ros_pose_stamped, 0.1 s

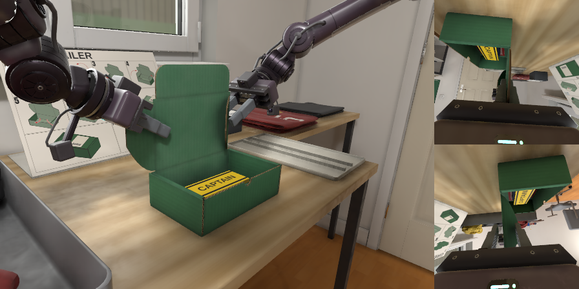R 489 -120 141, 1 87 -50, -100 2 1, 36. L 494 47 141, -1 -86 -51, 100 -1 0, 3. Base. Camera 78 354 276, 64 -70 -30, -73 -68 4
right_pose: {position: {x: 0.4887, y: -0.1201, z: 0.1411}, orientation: {x: -0.606, y: 0.618, z: 0.353, w: 0.354}}
right_gripper: {position: 0.0361}
left_pose: {position: {x: 0.4939, y: 0.0474, z: 0.1406}, orientation: {x: 0.616, y: 0.612, z: -0.353, w: 0.348}}
left_gripper: {position: 0.0026}
base: {forward: 0.0000, left: 0.0000, turn_left: 0.000}

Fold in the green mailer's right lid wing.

right_pose: {position: {x: 0.4896, y: -0.1203, z: 0.1413}, orientation: {x: -0.606, y: 0.620, z: 0.348, w: 0.356}}
right_gripper: {position: 0.0001}
left_pose: {position: {x: 0.4924, y: 0.0463, z: 0.1408}, orientation: {x: 0.617, y: 0.609, z: -0.359, w: 0.348}}
left_gripper: {position: 0.0426}
